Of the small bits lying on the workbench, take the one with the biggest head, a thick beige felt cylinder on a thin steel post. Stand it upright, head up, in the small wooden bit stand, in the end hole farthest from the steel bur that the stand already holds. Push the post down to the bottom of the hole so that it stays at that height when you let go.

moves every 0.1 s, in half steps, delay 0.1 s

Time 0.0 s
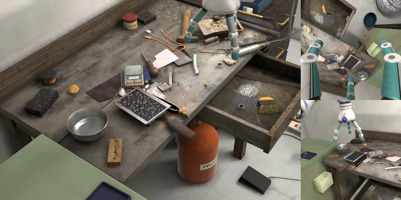C541 R538644476500600500439500421142t500418647i571541647m429541647e595582444

R500498496
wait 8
R502500500t500501500i499500500m501500500
R500512506t500512500i490494500m510494500
R500528514500500502500
R500548524500500504500t500510499i491495499m509495499
R500564532500500506500t500507499i491495499m509495499
R500572538502500508500t500506500i490495500m510495500
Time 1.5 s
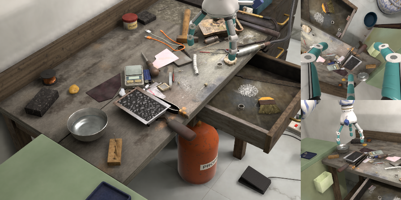C541 R538650480499600499439499421121t500431647i559534647m441534647e595585446

R498576542502500508500t500505500i490494500m510494500
R500578540502498508500t500506500i489494500m511494500
R498578540502498508500t500507500i490494500m510494500
R500578540502500508500t500508500i490494500m510494500
R498576542502500508500t500509500i490494495m510494495
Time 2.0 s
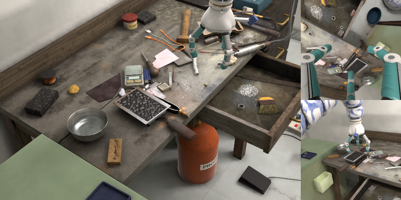C541 R538666489494600499440496420091t500441646i544525647m456525647e595595451

R498576542502500508500t500509500i490494492m510494492
R500578542502500506500t500509500i488493487m512493487
R500578542502500508500t500511495i490494490m511494490
R498578542502500508500t500512492i490494494m510494494
R498578542502500508500t500512489i491495498m509495498
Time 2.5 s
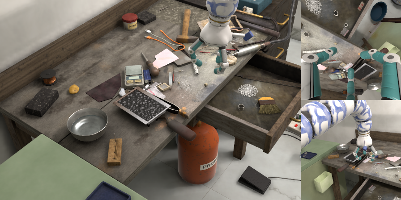C541 R537683498489599499440492420053t500457644i527515633m474515633e594605456

R498576544504500508500t500513491i495497500m505497500
R498576544504500506500t500510494i496498500m504498500
R498576542502500506500t500507497
R498570540502500506500t500505499
R498558538t500504500
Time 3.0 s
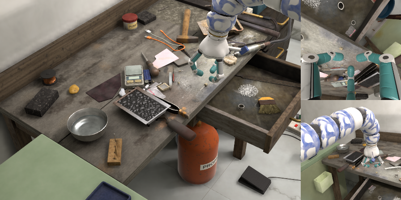C541 R536700508485599498441490420031t500474633i519511633m481511633e591619461

R500546530502500504500t500504500
R500534520t500504499i498499499m502499499
R500518512t500504498i495497497m505497497
R500506504t500501500i500499500m499500500
Ri501501501m498501501
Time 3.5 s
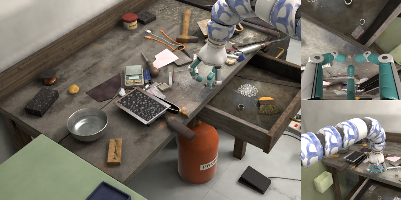C541 R536709513483598498441488420022t500480631i516509631m484509631e588625462

R502496498
hold
Ri501500500
R502498496
hold
R502502496502502502500
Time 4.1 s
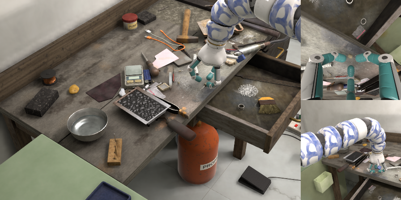C541 R536709514483598499441489420026t500479632i518510632m481511632e588625462

R500506494502504502500
R502510494
R500512494
R500512494
R502510496
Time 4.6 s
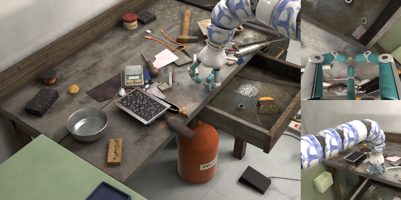C541 R536711513482598500440489421026t500479632i518510632m481511632e589627462

R502508496
R502508496
R500508496
R502508496
R502498496t500499501
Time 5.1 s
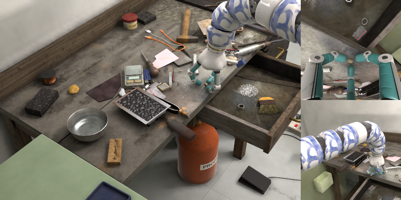C541 R536713514482598500440489421026t500480632i518510632m481511632e589628462

R502496496
Rt500498502
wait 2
R502498496
Rt500501501i498499500m502499500
R502502496t500502500i497499499m503498499
R502506496t500507497i491495495m509495495
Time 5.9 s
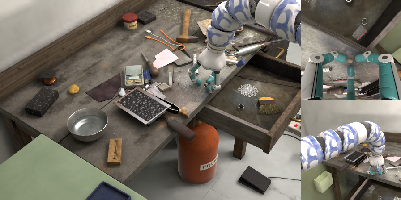C541 R536712514482598500440489421025t500480633i518510632m482510633e589628462

Rt500511494i486492491m514492491
Rt500514491i482490486m518490486
Rt500510494i487492490m513492490
Rt500511494i486492490m514492490
R500494496i485492490
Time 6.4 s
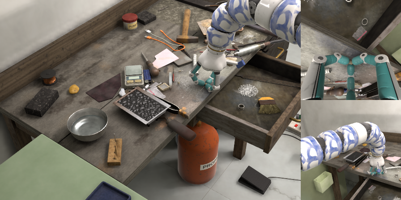C541 R536713514482598500440489421009t500487629i511506628m489506628e589629462

R500490496i485492489m515492489
R500482496i485492488
R502474496
R504462494
R504452492
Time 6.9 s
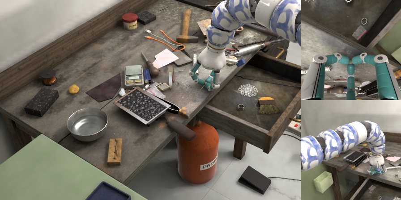C541 R536711514482598500440489421008t500488630i511506630m490506629e590627462

R506440488e520474502
R508434484
R510446484
R506466488
hold
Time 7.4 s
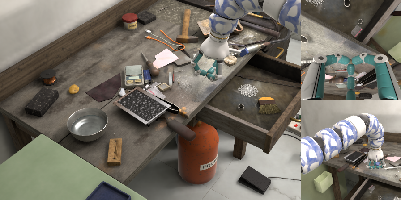C541 R537699511482598501440489421008t500487630i511506630m490506629e594624461

hold
R502498498i484493487
hold
hold
hold
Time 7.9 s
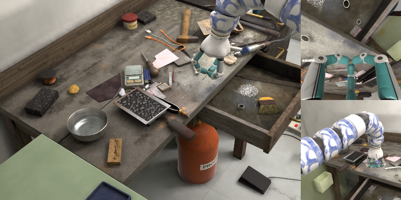C541 R538699511482598500440489421008t500488630i510506630m490506630e594624461

R500496494
hold
hold
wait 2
R498496498e492506500
Re490516498
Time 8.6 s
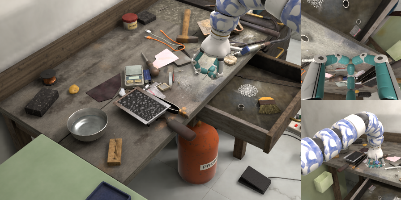C541 R538699511482598500440489421008t500488630i510506630m490506630e594624461

Re488526494
Re488530494
R500498496e488530492
Re488524494
Ri484493486e486522494
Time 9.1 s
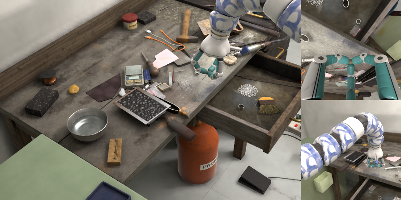C541 R537698511481598500440489421008t500488630i510506630m490506630e592631459

Re488516496
Re486514496
hold
R500498496e488510496
Re490506498
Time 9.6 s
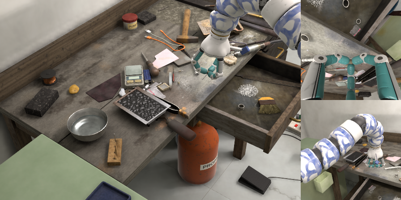C541 R537699511482598500440489421008t500488630i510506630m490506630e590635458

hold
Re488504498
hold
hold
Re490500494
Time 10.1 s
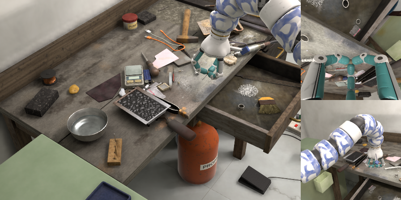C541 R537699511482598500440489421008t500488630i510506630m490506630e588636457

hold
R498498496
Ri483493485m515492487e488492496
hold
R498498496
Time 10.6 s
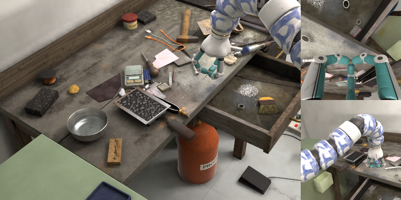C541 R537699511482598500440489421008t500488630i510506630m490506630e586636455

Re488488494
R500496498
Re482480492
R500494498
Re484476492
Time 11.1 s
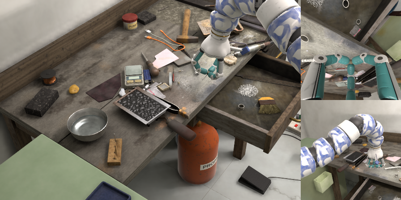C541 R537699511481598500440489421008t500488630i510506630m490506630e584634454

R500496496e484474492
Re482468490
Re482468490
Re482466492
R496498496504498498500
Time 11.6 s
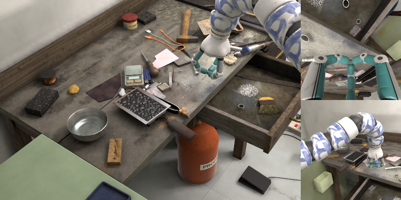C541 R537698511481598500440488421008t500488630i510506630m490506630e581629452

R482494492510492498500t500509494i483494485
R466492488520488500500
R450492481528482502500e480562452
R440494475532476502500e481566442
R430488475536474502500e479562440
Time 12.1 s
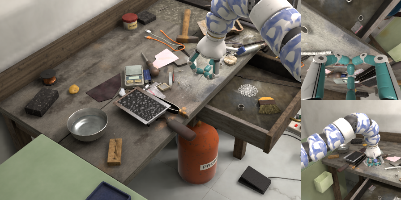C541 R532698509481598509446498416008t500488630i510506629m489506630e578636444

R430490473538472502500e481568444
R428490473538472502500
R428490469540472502500
R430492461538472502500
R432490453540472504500
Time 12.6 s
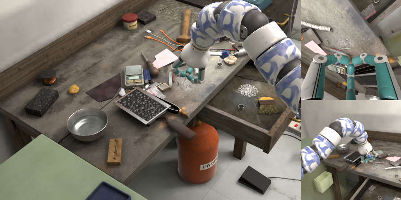C541 R517695505476592531464521409008t500488630i510506629m489506630e574650432

R437494439538472502500
R437490429538472504500
R439492419538472504500
R439492417538472504500
R441494415538472502500
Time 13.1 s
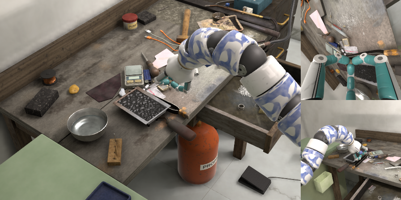C541 R503693492466580549481545413008t500487630i510506629m489506630e575665418

R441494417538472502500
R441494415538472502500
R441494415538472502500
R443494415538472504500
R445494415538472504500
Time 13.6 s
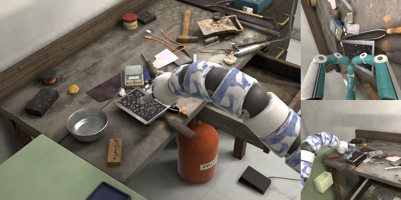C541 R490692476454565561497567426008t500487630i510506629m489506630e576677405

R449494415538472504500
R451496413538472502500
R451498411538472502500
R451494411540470504500
R453496412540470504500
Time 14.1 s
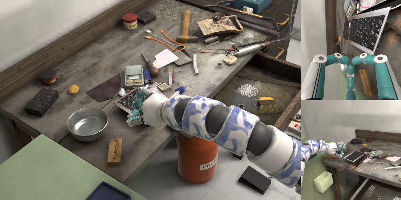C541 R479690458440546565509585448008t500488630i510506629m489506630e579687394

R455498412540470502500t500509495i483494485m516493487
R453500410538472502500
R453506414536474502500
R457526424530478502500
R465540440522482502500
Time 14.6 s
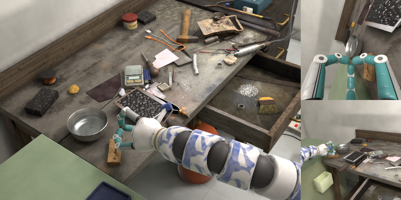C541 R468690440427527562515596476008t500488630i510507629m489506630e582694386

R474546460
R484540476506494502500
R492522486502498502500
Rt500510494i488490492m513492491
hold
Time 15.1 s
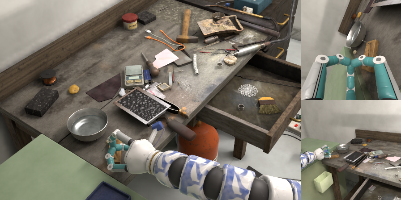C541 R464698433423522559515597484000t500492628i505506626m493503627e582699382

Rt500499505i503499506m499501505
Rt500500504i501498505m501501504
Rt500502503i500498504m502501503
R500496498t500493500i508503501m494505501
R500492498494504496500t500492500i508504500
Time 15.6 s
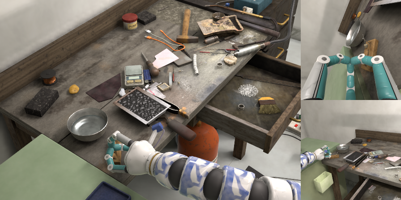C541 R464698433423522559515597484000t500492634i506504633m492504633e582699382

R500484500486506490500m494504500
R500476502476510486500t500497500
R500470504468514482500
R500468502464516478500
R500472504464516476500
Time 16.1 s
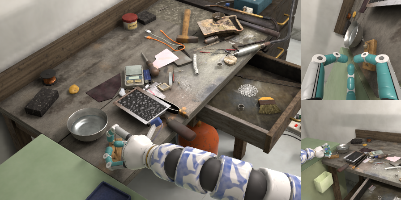C541 R464695434429536560521593469017t500484633i514508633m486508633e575690383

R500478508464516476500
R500486512464516476500
R498494514462516474500
R496496518462516476500
R498500520462516476500
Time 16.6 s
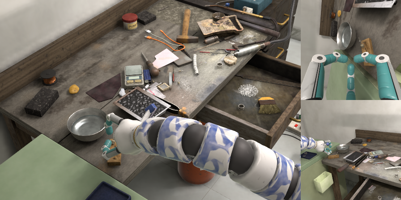C541 R464692437444563554531576444017t500484633i514508633m486508633e561674385

R498502522464516476500
R498502520464516476500
R498502518464514476500
R498502516466514478500e430416519
R500504516468514478500e432418523
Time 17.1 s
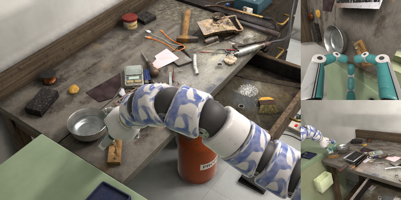C541 R464694442461583539535553422017t500484633i514508633m486508633e547657389

R498500518470514480500e440416529
R498504518472512482500e446412533
R496502516474512484500e452408538
R496506512478510486500e462416536
R500514510484508490500e472436530
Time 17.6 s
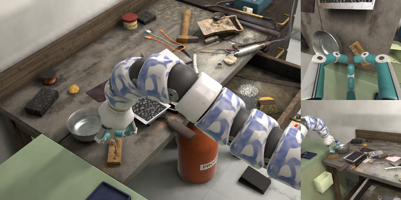C541 R464697445477595523532530410017t500484633i514508633m486508633e535639395

R498516508488504492500e478442530
R498522506490504494500e482442526
R498520506490504494500e482432534
R502524502e490458524
R504520498e498488516
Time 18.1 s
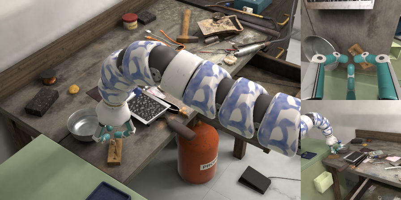C541 R463701447484598515530519407017t500484633i514508633m486508633e531627401

R502516498e502504508
Re500502506
R500502498
hold
hold
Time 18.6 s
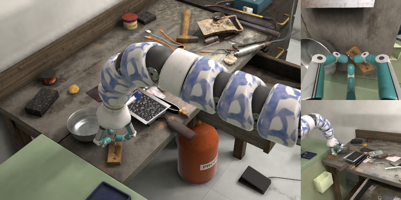C541 R463704447484598514530519407017t500484633i514508633m486508633e531629402

hold
R502502498500502500500
R502506498500504500500
R502510498
R502510496
R502510496
R502508496
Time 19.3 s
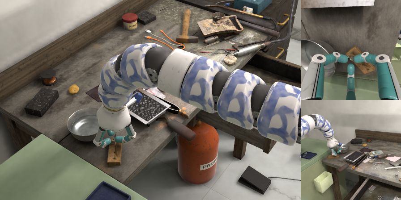C541 R463706447484598515528519406017t500484633i514508633m486508633e531628402

R502506498
R502504498
R502504498e502504508
Re504510508
Rt500505500i495497500m505497500
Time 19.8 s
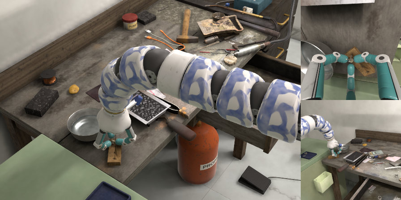C541 R463708447484598515529519406017t500484633i514508633m486508633e531629403

hold
Rt500505500
Rt500505500i495497500m505497500
Rt500502498i496498497m503498497
Rt500504496i493496494m507496494
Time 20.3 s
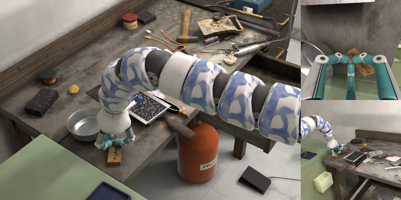C541 R463708447484598515529519406007t500489634i510506634m490506634e532630403

Rt500506494i491494491m510494491
Ri492495493
Rt500506496
hold
hold
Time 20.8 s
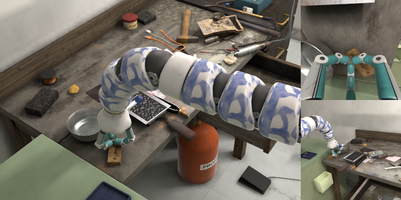C541 R463708447484598515529519406007t500489632i509506632m490506633e532630403

R502494498
R500490496
R500486496
R500486496
R500490496
hold
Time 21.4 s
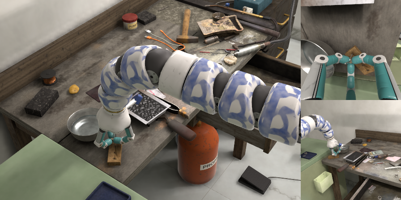C541 R463706447484598515529519406007t500489632i509506632m490506633e532629403

hold
hold
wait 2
R504496498
R506496498
hold
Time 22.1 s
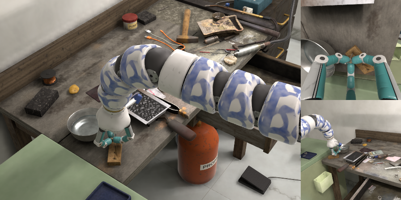C541 R463706447484598514529518406007t500489632i509506632m490506633e532630403

hold
hold
hold
hold
R500488496
R498478494t500505497i492495494m510494491
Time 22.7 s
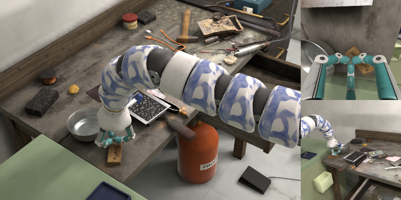C541 R464706447484598514529519406007t500489632i509506632m490506633e532631403

R498464492500504502500
R502458490500512502500
R510466490500524506500
R514478490500536510500
R518494490498542512500
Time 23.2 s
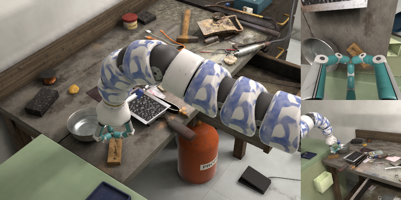C541 R464698446483597516520519404007t500489632i509505632m490506633e534635400

R518496490498546512500
R518498492498546512500
R520500490498548512500
R518496494500548512500
R518500496500546512500
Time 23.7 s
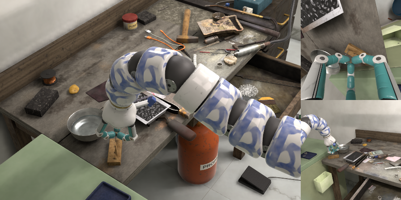C541 R468697444480596521485518403007t500489632i509505632m490506633e538645397

R518502498500546512500
R518502500500546512500
R520502500498546512500
R520504500498546512500
R520504500498546512500
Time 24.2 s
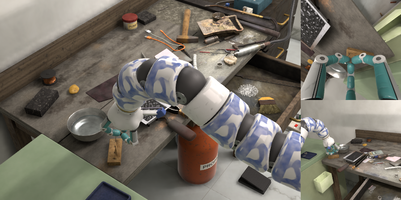C541 R472698445479594527452514413007t500489632i509505632m490506633e542651394

R518504500500546512500
R518502500500546512500
R516500498500546514500m511493490
R518500500500546514500
R518502502500546514500
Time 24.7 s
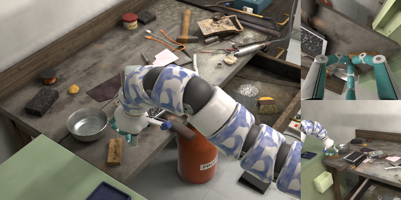C541 R475699445481592533425508434007t500488632i509505632m490506633e544656391

R518504502498546512500
R518504500498546512500
R518502500500546512500
R518502500500546512500
R516506500500546512500t500505498i493496495
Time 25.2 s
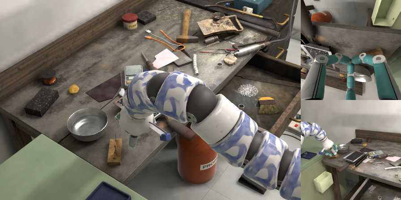C541 R479700446484591538407499463007t500488632i509505632m490506633e545659389

R514508500498546512500
R510512500500548512500
R508514500500548512500
R506516500500546512500
R506516500500546512500
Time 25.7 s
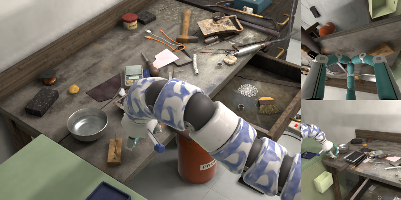C541 R482702447490590542401490497007t500488632i509505632m490506633e543660386

R506516500500546514500
R506516500500546514500
R506522500500544514500
R506528500500540512500
R504530498498530508500
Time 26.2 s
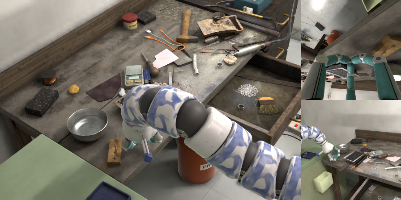C541 R483707448496590544407480530007t500488632i509505632m490506633e542661385

R502526498500518504500
R502518498500510502500
R502510498t500504498i495497497m509495493
Rt500501499i498499499m503498498
Rt500499500i501501500m499500500
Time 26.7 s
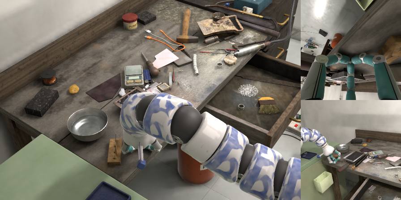C541 R484712448498590544411478541007t500488632i509505633m490506633e541662385

R500498498t500497500i503502500m497502500
Rt500495500i504502500m496503500
Rt500496500
Rt500498500i503501500
hold
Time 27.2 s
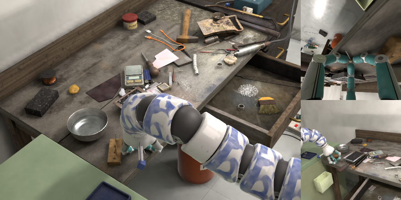C541 R484712448498590544411478541016t500483632i513508633m486508633e541662385

Rt500496500i504503500m496502500
R500496498i505503500
R500494498t500496500i505503500m496502499
R502488498t500497500i504502500
R502480498t500499500i501501500
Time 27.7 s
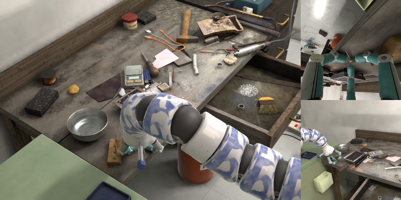C541 R484711448498590544411478541026t500479632i518511632m482511633e541662385

R502474498
R500472498i499499500
R500480498
hold
hold
